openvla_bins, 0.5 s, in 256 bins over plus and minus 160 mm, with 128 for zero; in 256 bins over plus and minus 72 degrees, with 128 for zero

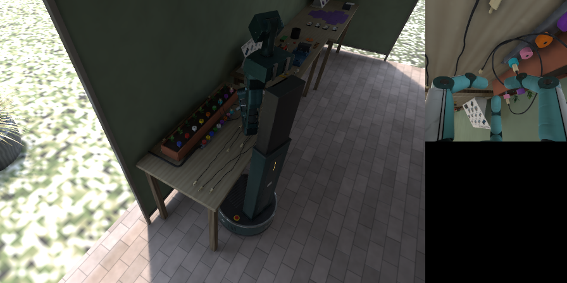R 230 -263 1897, -14 13 98, -84 -54 -5, 33, tips 0 -25 136, 22 12 137, -22 13 136. Base. Camera 2154, -1 -68 -73

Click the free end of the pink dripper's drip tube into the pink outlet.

150 83 201 107 139 116 58 128 128 128 128 128 128 128 128 128 128 128 128
